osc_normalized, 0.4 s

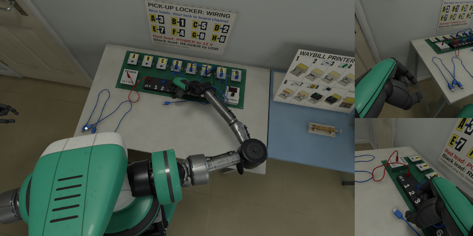R 463 -281 113, -8 41 -91, 94 32 6, 13, tips 15 27 124, 15 66 125, 6 43 74, -10 40 66, -22 39 60. L 424 431 215, -19 -58 -79, -92 38 -5, 9, tips 15 -29 124, 15 -64 126, 7 -43 74, -10 -40 66, -21 -39 59. Base. Camera 12 -231 1061, 31 -6 -95, -17 -98 0

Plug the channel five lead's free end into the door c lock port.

[-0.009, 0.034, -0.195, 0.318, 0.121, -0.451, 0.73, 0.000, 0.000, 0.000, 0.000, 0.000, 0.000, 0.000, 0.000, 0.000, 0.000, 0.000, 0.000, 0.000, 0.000, 0.000, 0.000, 0.000, 0.000, 0.000, 0.000, 0.000, 0.80, 0.000, 0.000, 0.000, 0.000, 0.000, 0.000, 0.000, 0.000, 0.000, 0.000, 0.000, 0.000, 0.000, 0.000, 0.000, 0.000, 0.000, 0.000]
